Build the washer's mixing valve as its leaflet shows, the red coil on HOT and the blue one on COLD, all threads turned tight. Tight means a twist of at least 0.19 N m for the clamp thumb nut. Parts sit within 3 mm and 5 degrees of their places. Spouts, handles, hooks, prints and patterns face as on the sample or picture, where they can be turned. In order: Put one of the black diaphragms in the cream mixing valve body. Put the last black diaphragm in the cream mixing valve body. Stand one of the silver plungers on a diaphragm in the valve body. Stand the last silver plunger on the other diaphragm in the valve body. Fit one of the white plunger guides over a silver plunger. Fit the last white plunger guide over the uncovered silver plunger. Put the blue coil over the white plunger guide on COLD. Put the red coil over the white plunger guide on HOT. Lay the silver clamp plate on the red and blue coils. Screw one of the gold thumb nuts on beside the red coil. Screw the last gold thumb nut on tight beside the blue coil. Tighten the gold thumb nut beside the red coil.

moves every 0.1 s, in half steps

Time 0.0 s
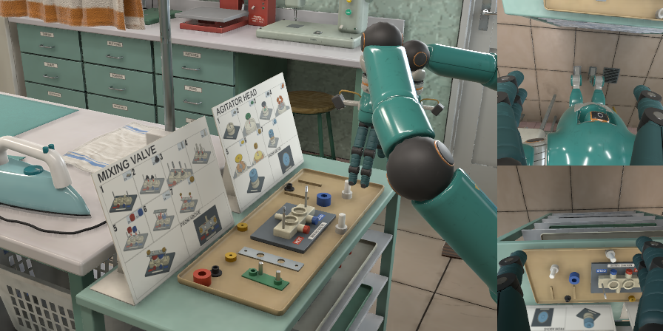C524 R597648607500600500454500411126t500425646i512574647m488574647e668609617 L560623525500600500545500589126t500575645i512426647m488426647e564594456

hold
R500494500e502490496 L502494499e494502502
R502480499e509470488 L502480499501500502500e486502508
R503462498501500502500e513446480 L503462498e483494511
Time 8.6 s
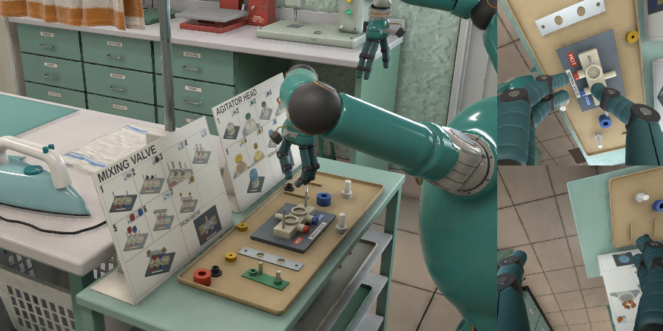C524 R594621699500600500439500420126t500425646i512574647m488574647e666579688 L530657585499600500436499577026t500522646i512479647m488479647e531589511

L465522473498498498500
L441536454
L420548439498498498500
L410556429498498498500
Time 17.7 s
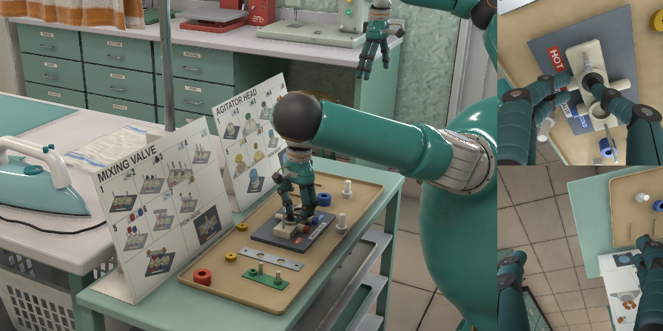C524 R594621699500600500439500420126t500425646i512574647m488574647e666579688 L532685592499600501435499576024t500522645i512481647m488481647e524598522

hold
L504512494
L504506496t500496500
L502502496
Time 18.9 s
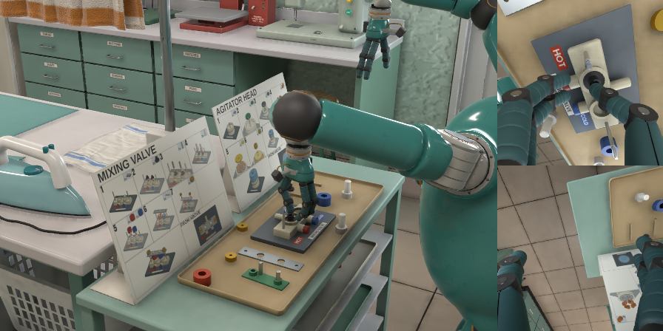C524 R594621699500600500439500420126t500425646i512574647m488574647e666579687 L532684592501600499435501576022t500520646i512481647m488481647e525597523

L504510494
L504512496
L504514496
L504518494
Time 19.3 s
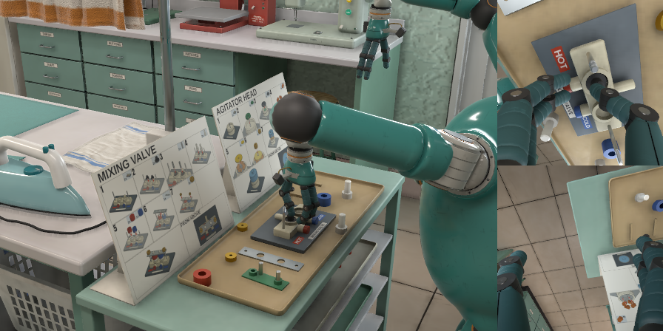C524 R594621699500600500439500420126t500425646i512574647m488574647e666578687 L533685591501600499435501576022t500520645i512481647m488481647e524598522

hold
L500510496
hold
Lt500502501
hold
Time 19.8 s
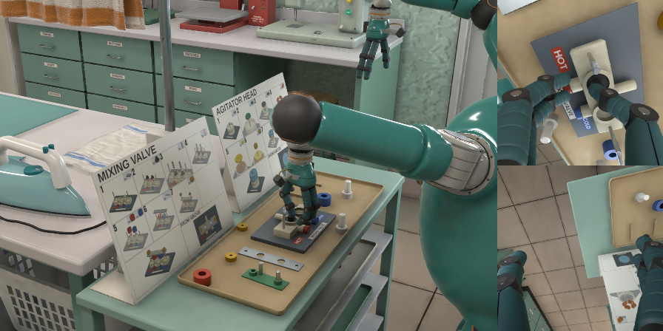C524 R594621699500600500439500420126t500425646i512574647m488574647e666579688 L533686591500600500435500576021t500519645i512481647m488481647e524598522

L500506498
L498498500t500502502
L496492502t500502502
L496488504
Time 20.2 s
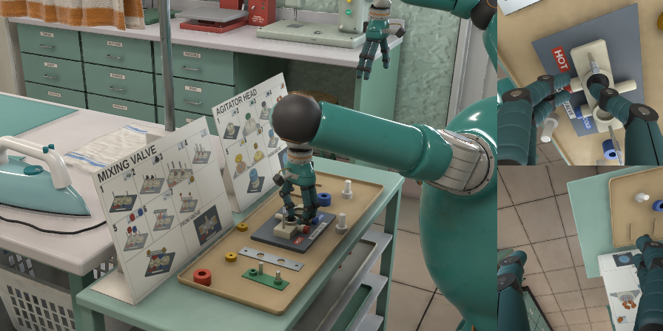C524 R594621699500600500439500420126t500425646i512574647m488574647e666579688 L533686591501600499435501576022t500520646i512481647m488481647e524598522

L496488506
hold
Lt500499499
hold
hold
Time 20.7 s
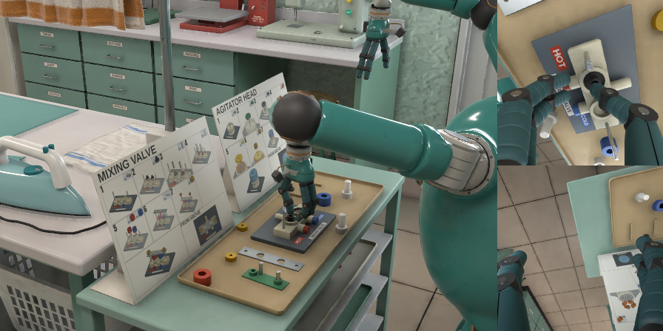C524 R594621699500600500439500420126t500425646i512574647m488574647e666579687 L532684592501600499435501576023t500520646i512481647m488481647e524598523

L498504500
L496510502
L498512502
L502512498
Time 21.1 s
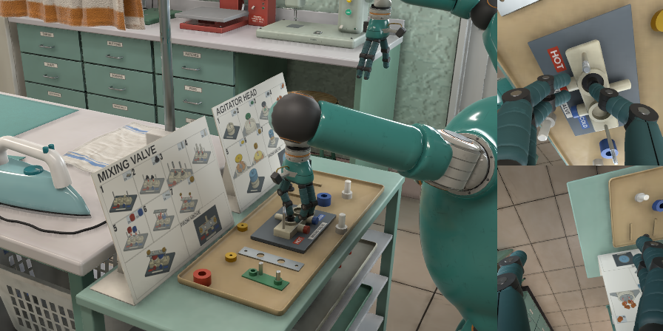C524 R594621699500600500439500420126t500425646i512574647m488574647e666578687 L532685592501600499435501576021t500519645i512481647m488481647e524598523

L504516496
L504518494
L504518494
L504518494t500502501
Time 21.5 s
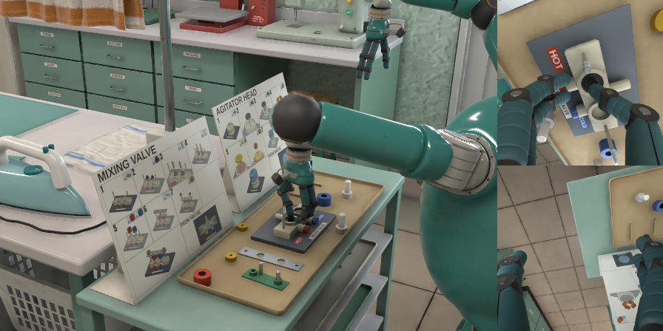C524 R594621699500600500439500420126t500425646i512574647m488574647e666578687 L532686592500600501435499576021t500519644i512481647m488481647e524598523

Lt500502502
hold
L504516494t500504503i500499500m500499500
L502504498
L500492500t500505503
L498474502
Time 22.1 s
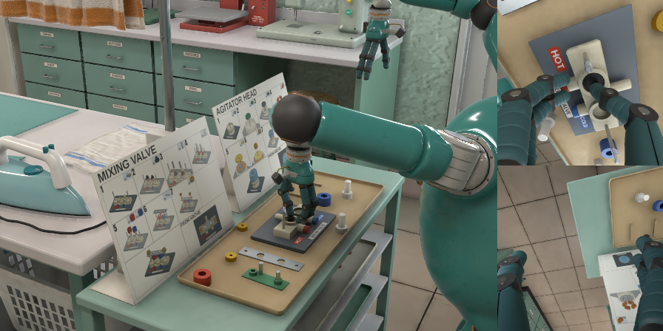C524 R594621699500600500439500420126t500425646i512574647m488574647e666579688 L532685592501600499435501576024t500521646i512480647m488480647e524598523

L498454506498498498500t500502500e510472500
L501432522500482498500t500499499e512466510
L503426546500464500500e509466530
L501452580500446498500t500498499e504474570
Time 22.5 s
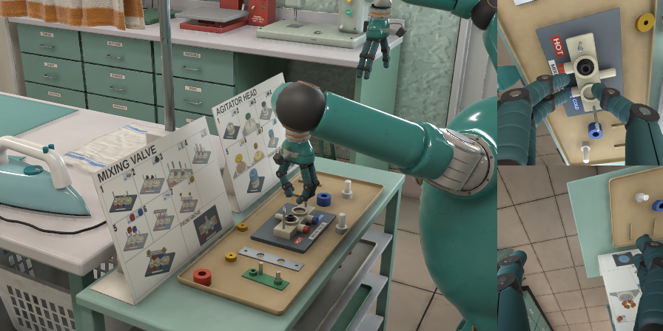C524 R594621699500600500439500420126t500425646i512574647m488574647e666578687 L532672597501600500425501566025t500522646i512480647m488480647e526592525

L501486608500432498500e499492604
L500510624500422498500e502502620
L500520624502418496500e510508620
L500524626502414498500
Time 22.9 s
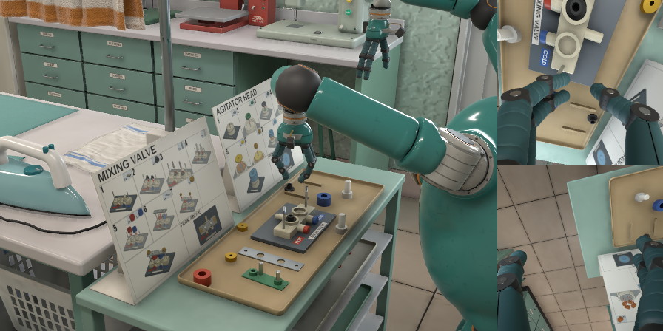C524 R594621699500600500439500420126t500425646i512574647m488574647e666579688 L532672622503600500402503517024t500521646i512480647m488480647e527592550

L500524624502414498500
L502526624502414498500
L500530620502418496500
L499544600500426496500
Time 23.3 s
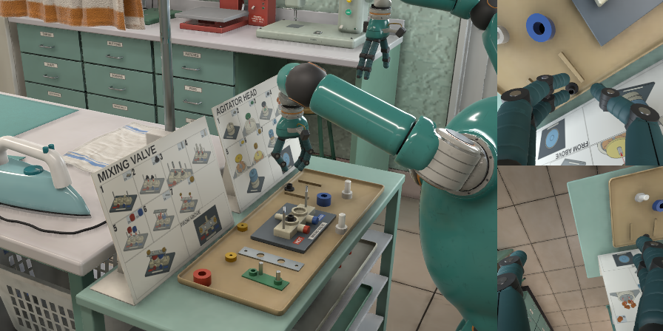C524 R594621699500600500439500420126t500425646i512574647m488574647e666579688 L532677648504600503410504457024t500521646i512480647m488480647e534598575

L500560576500434498500
L499562542500454500500
L497552516502472500500
L498528504502488500500
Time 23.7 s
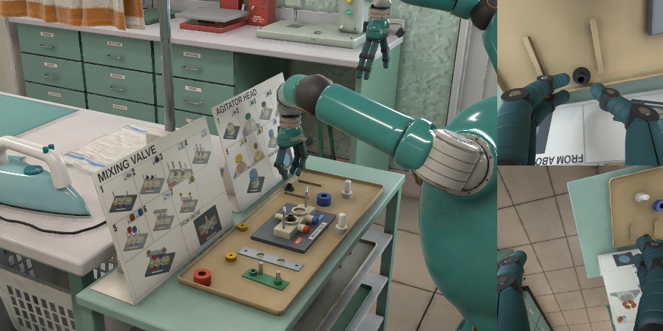C524 R594621699500600500439500420126t500425646i512574647m488574647e666579688 L532689659504600503431505427024t500521646i512480647m488480647e539608586

hold
hold
hold
L498514500498500500500
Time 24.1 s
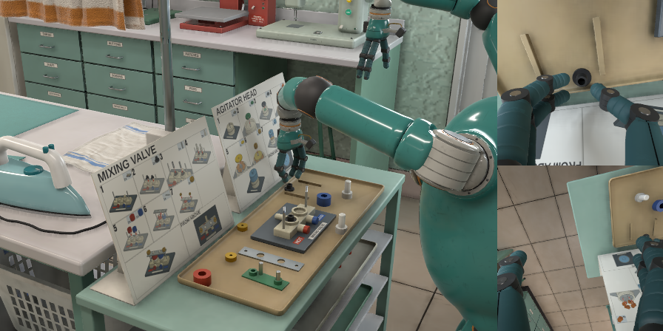C524 R594621699500600500439500420126t500425646i512574647m488574647e666579688 L532690659503600504432505427024t500521646i512480647m488480647e539608586

L496526500
L498530500498500500500
L498526500
L500516500
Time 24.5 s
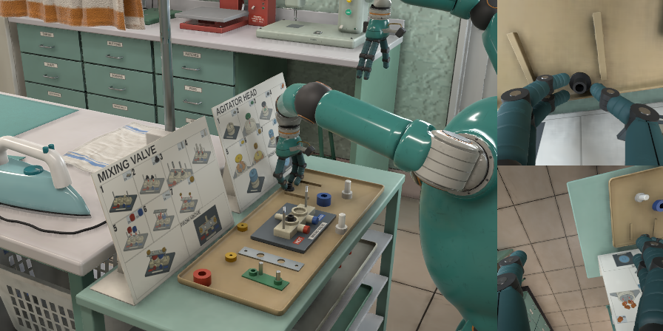C524 R594621699500600500439500420126t500425646i512574647m488574647e666579688 L531696659503600502432504426024t500521646i512480647m488480647e539612588

hold
hold
Lt500495500i500505500m500505500
hold
Lt500495500i500505500m500505500
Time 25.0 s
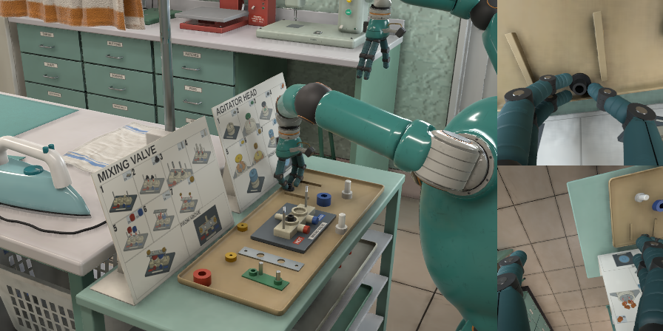C524 R594621699500600500439500420126t500425646i512574647m488574647e666579688 L531696659503600503432504426018t500518646i512483647m488483647e539612588

Lt500494500i500505500m500506500
Lt500495500i500505500m500505500
Lt500495500i500505500m500506500
Lt500500499i500501500m500506500
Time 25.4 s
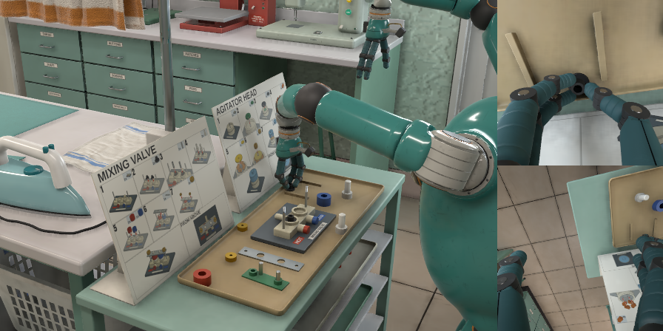C524 R594621699500600500439500420126t500425646i512574647m488574647e666579688 L531696659503600503432504426009t500513646i512487647m488488647e539612588

Lt500496499i500503499m500502499
Lt500493497i500505498m500504498
Lm500503498
L500498498t500493497i500506498m500504498
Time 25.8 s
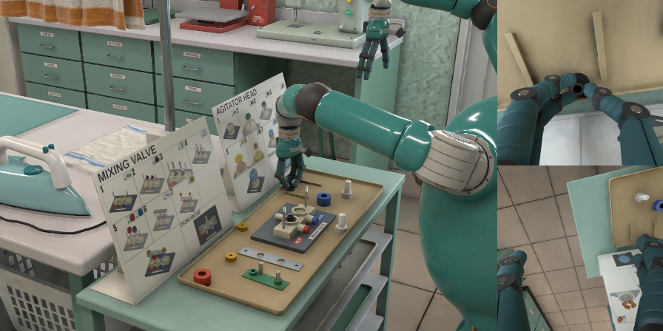C524 R594621699500600500439500420126t500425646i512574647m488574647e666579688 L531696659503600503432504426007t500512646i512487647m488489647e539612588

L500482498
L500462490500504500500t500494498
L503446462500518502500
L504440430500536502500
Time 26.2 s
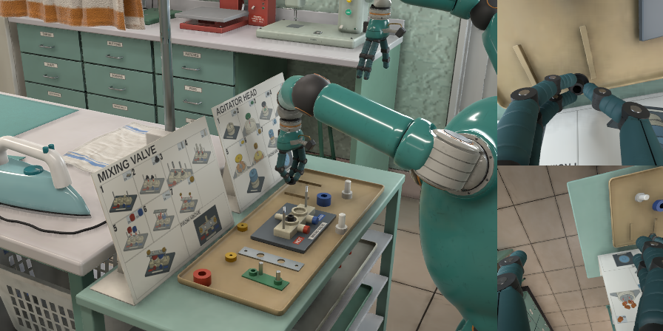C524 R594621700500600500439500420126t500425646i512574647m488574647e666579688 L532688654503600502426503433006t500512645i512488647m488489647e537606584

L505438408500554500500
L507442396498568498500
L507444394498580500500
L507444394498584500500
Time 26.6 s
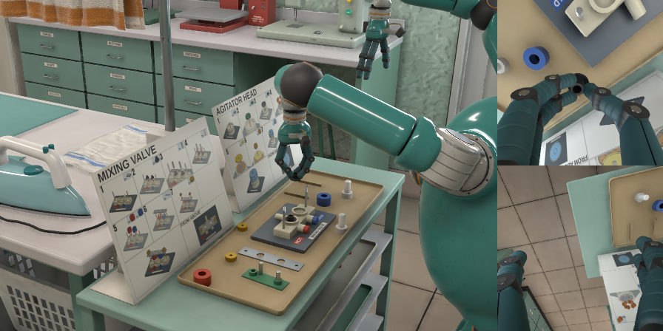C524 R594621699500600500439500420126t500425646i512574647m488574647e666579688 L533677635503600501404504471006t500512645i512488647m488489647e530594563

L507446394498586500500e485466397
L507456394498588500500e489476398
L507492410498586500500e489498420
L504532430498582500500e486520446
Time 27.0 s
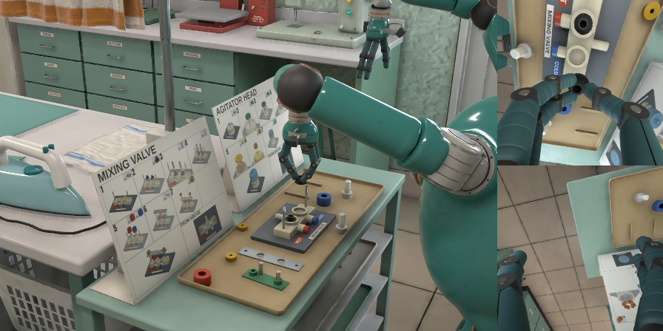C524 R594621699500600500439500420126t500425646i512574647m488574647e666579688 L535670611503600498409503541006t500512645i512488647m488489647e527590542

L501558462498576500500e485530475
L500564486498564500500
L500562498498546500500
L500548502500528500500
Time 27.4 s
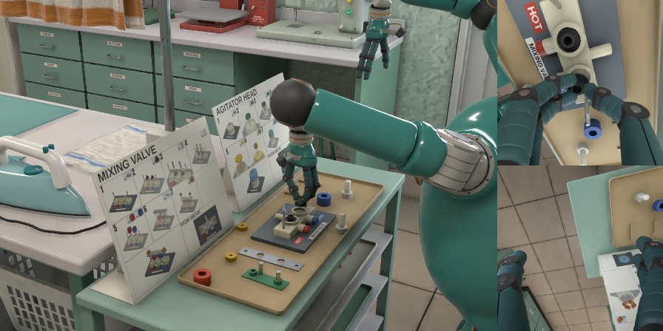C524 R594621699500600500439500420126t500425646i512574647m488574647e666579688 L535683608502600496433504574006t500512645i512488647m488489647e524597540

L500524500
L500508500
L500500500500500500500
hold
L500502500
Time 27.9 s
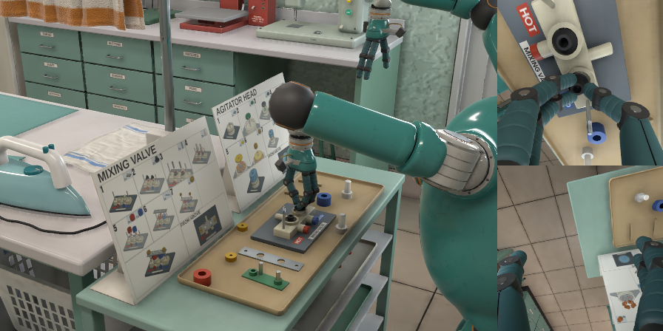C524 R594621699500600500439500420126t500425646i512574647m488574647e666579688 L535685608502600496436504576006t500512645i512488647m488489647e523598541

L498504502498500498500
L498508504496500496500
L498508502
L500508500498500498500
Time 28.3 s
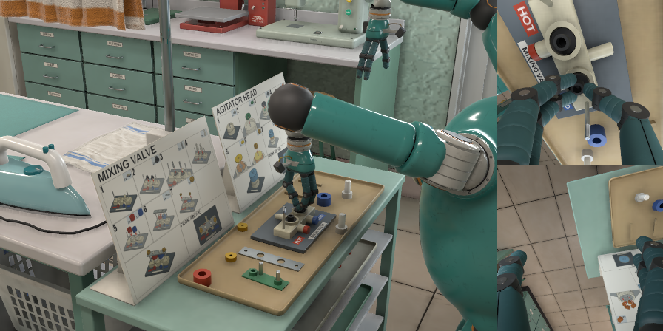C524 R594621699500600500439500420126t500425646i512574647m488574647e666579688 L535686608504600495436507576006t500512645i512488647m488489647e523599542

hold
L500504500
hold
L500504500
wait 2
Lt500497499i500503499m500502500
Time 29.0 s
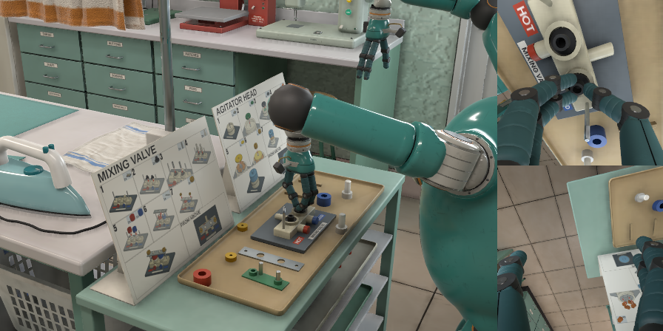C524 R594621699500600500439500420126t500425646i512574647m488574647e666579688 L535686608504600494436507576006t500512646i512488647m488489647e523600542

Lt500501500i500501500m500501500
Lt500502500i500498500m500498500
Lt500503500i500497500m500497500
Lt500504500i500496500m500496500
Lt500506500i500493500m500492500
Li500493500m500492500
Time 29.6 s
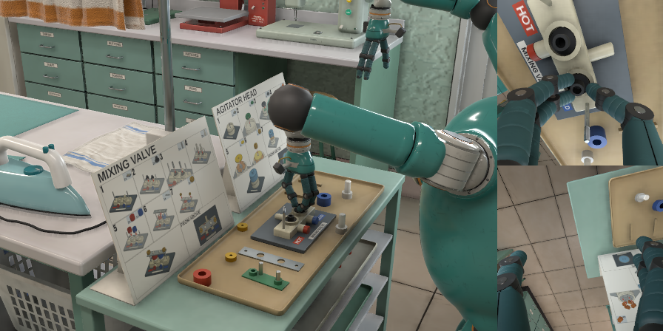C524 R594621699500600500439500420126t500425646i512574647m488574647e666579688 L535687608504600494436507576015t500517646i512484647m488485647e523600543

Li500494500m500495500
Li500498500
Li500501500
L500492500
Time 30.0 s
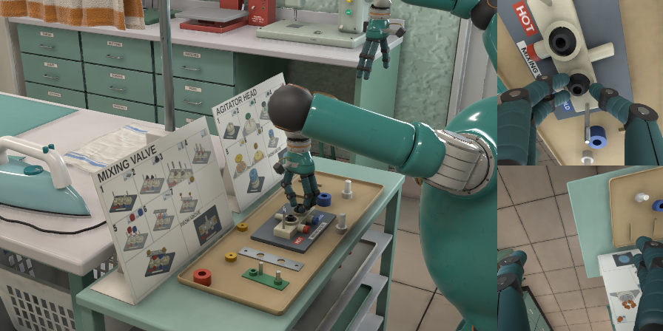C524 R594621699500600500439500420126t500425646i512574647m488574647e666579688 L535687608504600494436507576023t500520646i512480647m488480647e523600543

L500480500
L504476494502500502500
L513480482506500504500
L517494477506500504500
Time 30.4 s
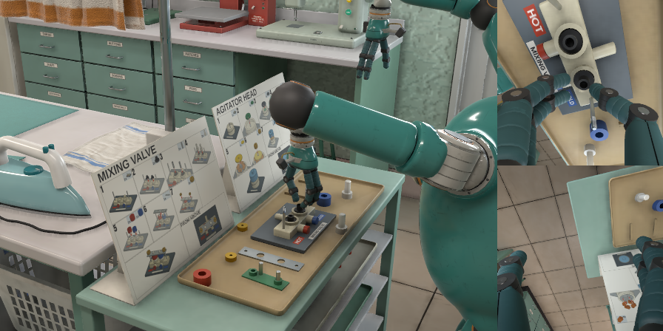C524 R594621699500600500439500420126t500425646i512574647m488574647e666579688 L536682606502600497436504576022t500520646i512480647m488480647e524598539

L517506479506500504500
L512514486
L506518492
L504522496
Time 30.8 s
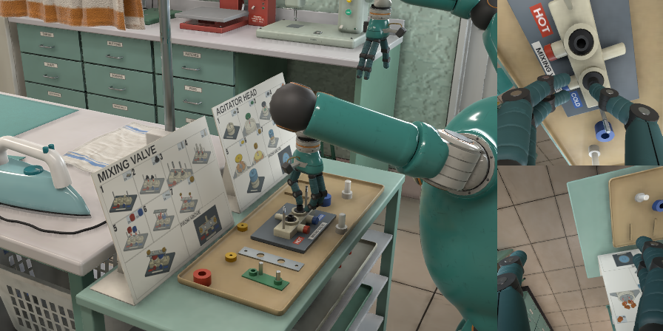C524 R594621699500600500439500420126t500425646i512574647m488574647e666579688 L538684604500600500436500576022t500520645i512481647m488480647e524597536

L504524494
L504524492t500501501
hold
hold
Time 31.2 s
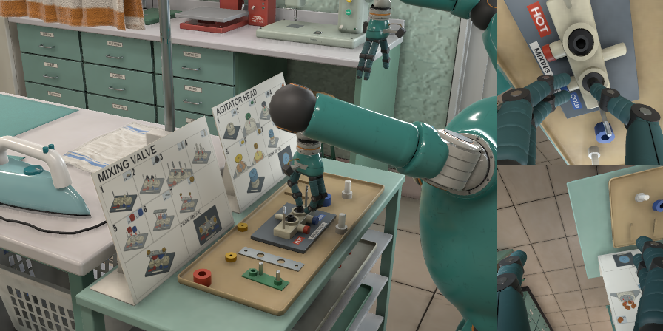C524 R594621699500600500439500420126t500425646i512574647m488574647e666579688 L538685604499600501436499576023t500521645i512481647m488480647e523598535

L506520492
L506522490t500499501e500500508
L506522490e498506506
Lt500498501e498506508
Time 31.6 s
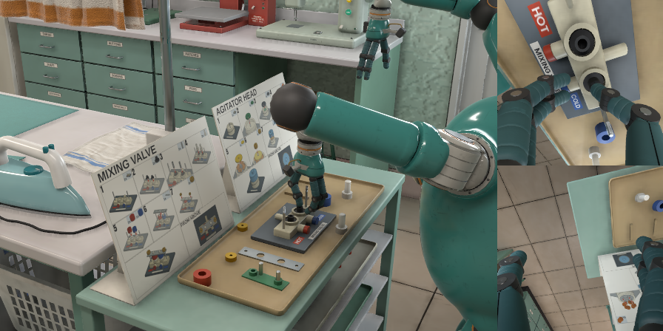C524 R594621699500600500439500420126t500425646i512574647m488574647e666579688 L539685603499600501436498576024t500521645i512481647m488480647e524597535

hold
L504520492
L504518492t500497501i500502500m500502500
L502508496t500497499i500503499m500502499
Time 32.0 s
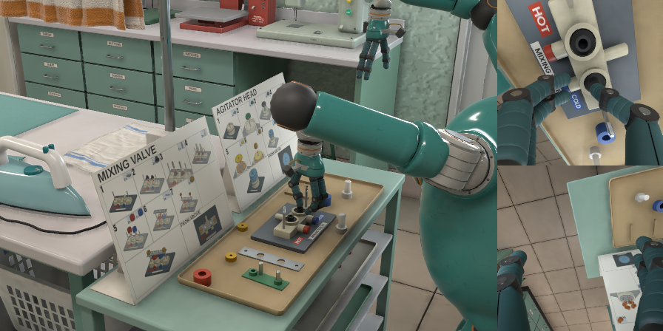C524 R594621699500600500439500420126t500425646i512574647m488574647e666579688 L539685603499600501436499576023t500521646i512481647m488481647e524597535

L498494502t500494499i500505499m500504499
L498478502t500494498m500504499
L498456502i500503499
L498434494t500502501i500498501m500499501
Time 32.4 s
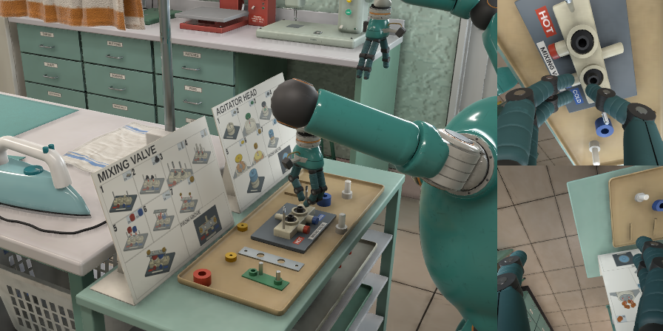C524 R594621699500600500439500420126t500425646i512574647m488574647e666579688 L538681603501600499436501577013t500515644i512485646m488485646e524595535

L493420484
L477436453500498498500
L460466425498498498500i500499500
L451500404498498498500
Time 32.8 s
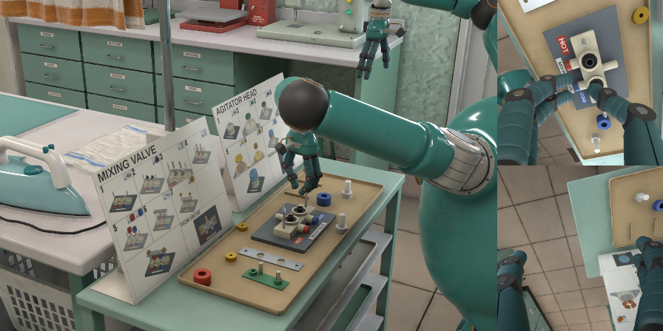C524 R594621699500600500439500420126t500425646i512574647m488574647e666579688 L534668594501600499435502576018t500518645i512483647m488483647e527592522

L447524398e519516405
L447536398498498500500
L447538398498498500500
L447538398496498500500
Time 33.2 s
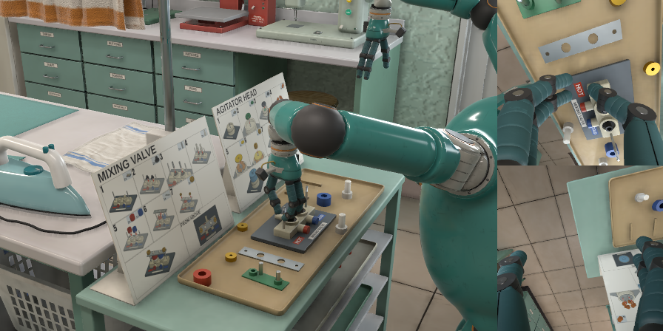C524 R594621699500600500439500420126t500425646i512574647m488574647e666579688 L521675570503600498434503575018t500518645i512483647m488483647e532596501

L447538396
L449536402498498500500
L455536411
L470536439498498500500
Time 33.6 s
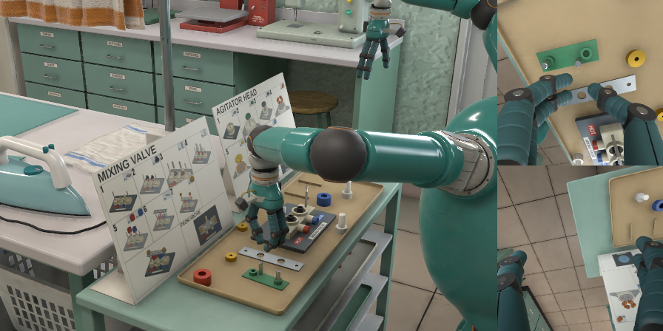C524 R594621699500600500439500420126t500425646i512574647m488574647e666579688 L511682550503600497433504574018t500518645i512483647m488483647e539601487

L485536470
L494522492
L498508500500500500500
hold
hold
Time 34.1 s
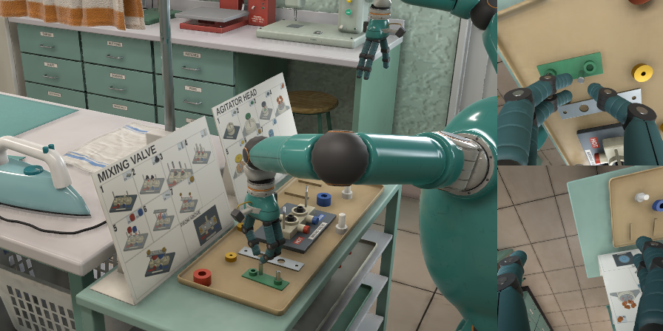C524 R594621699500600500439500420126t500425646i512574647m488574647e666579688 L510686548503600497433504574018t500518645i512483647m488483647e540603486

L502514504
L502526508
L502530506
L502526502
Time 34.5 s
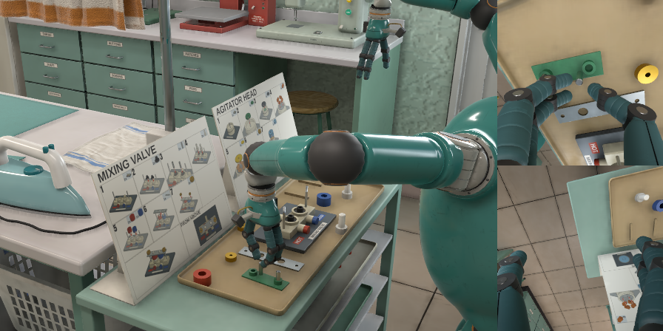C524 R594621699500600500439500420126t500425646i512574647m488574647e666579688 L510690549503600497433504574018t500518645i512483647m488483647e538603487

L502516500
hold
hold
hold
Lt500495500i500505500m500505500
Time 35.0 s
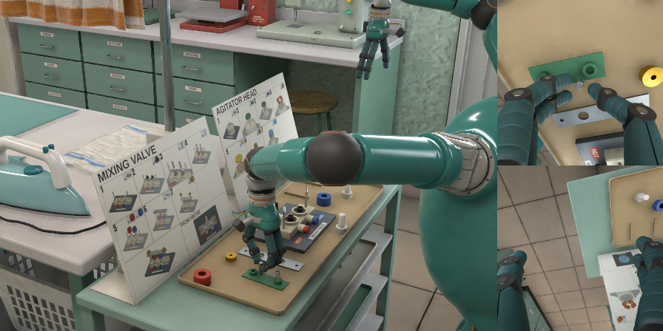C524 R594621699500600500439500420126t500425646i512574647m488574647e666579688 L511692549503600497433504574018t500518645i512483647m488483647e538604488

hold
Lt500495500i500505500m500505500
Lt500495500i500505500m500505500
Lt500495500i500505500m500505500
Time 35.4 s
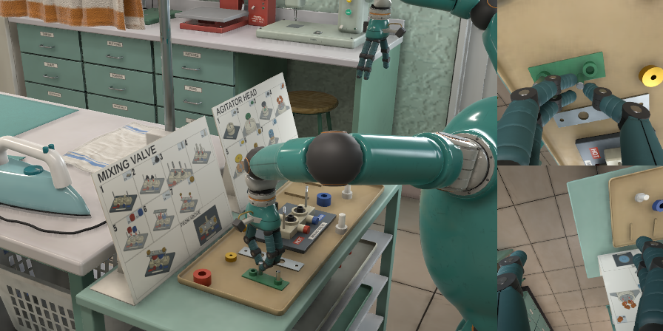C524 R594621699500600500439500420126t500425646i512574647m488574647e666579688 L511692549503600497433504574007t500512645i512488647m488488647e538604488

Lt500495500i500505500m500505500
Lt500500499i500500499m500505500
Lt500498499i500503499m500501499
Lt500495498i500505498m500502499
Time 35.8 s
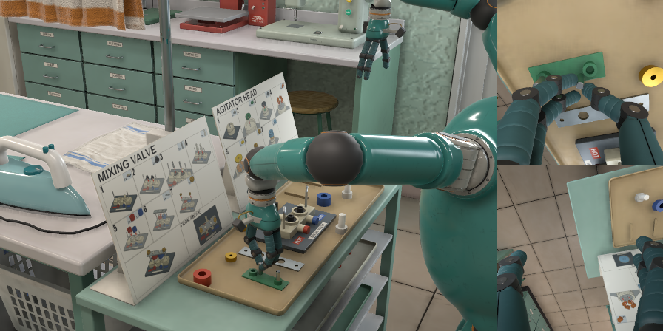C524 R594621699500600500439500420126t500425646i512574647m488574647e666579688 L511692549503600497433504574002t500510645i512489647m488494646e538604488

hold
L500490500m500501499
L500472500
L502448506i500506498
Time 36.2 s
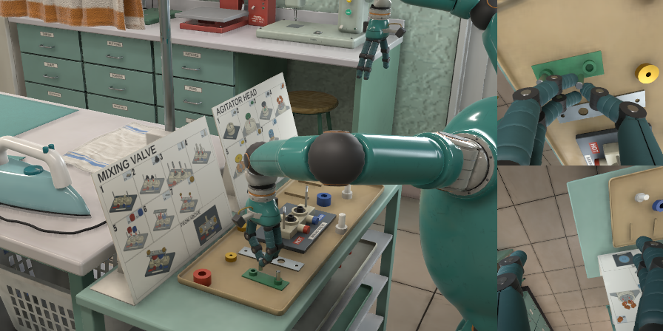C524 R594621699500600500439500420126t500425646i512574647m488574647e666579688 L511690549503600497433504574000t500509645i512489647m488495645e538603487

L507426518
L519422543e497478516
L532436573500502500500e481470541
L541454595e466474563
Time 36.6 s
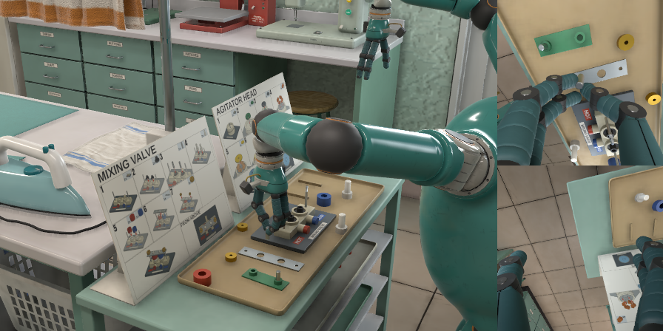C524 R594621699500600500439500420126t500425646i512574647m488574647e666579688 L515674560502600497433504574000t500509645i512489647m488495645e537599490

L545466605e461474579
L547472608500502498500
L547470610
L549474608
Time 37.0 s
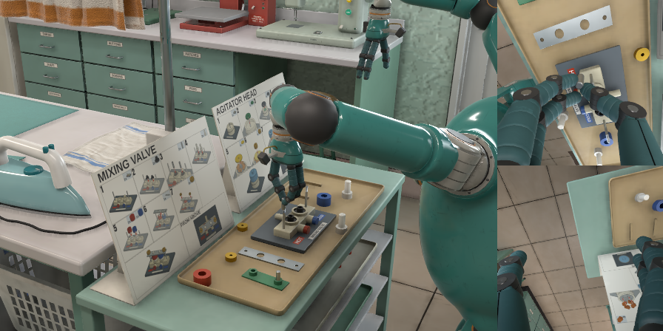C524 R594621699500600500439500420126t500425646i512574647m488574647e666579688 L525667583503600497434504575000t500509645i512489647m488495645e530594509

L549474610502502500500
L545486603e489482604
L541506595500502500500e493488598
L532534575e493504584
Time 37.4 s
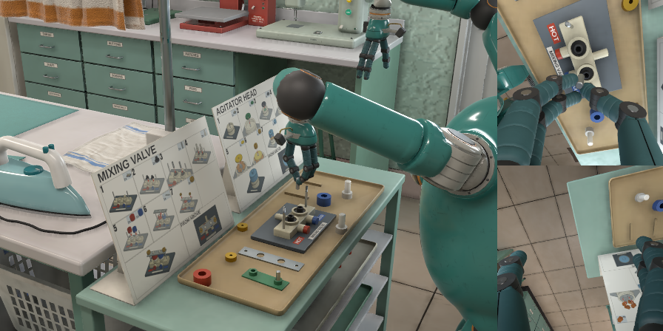C524 R594621699500600500439500420126t500425646i512574647m488574647e666579688 L535666605503600496435504576000t500509645i512489647m488495645e527590532

L519558545e492518558
L507564520502502500500
L502558506
L500538500
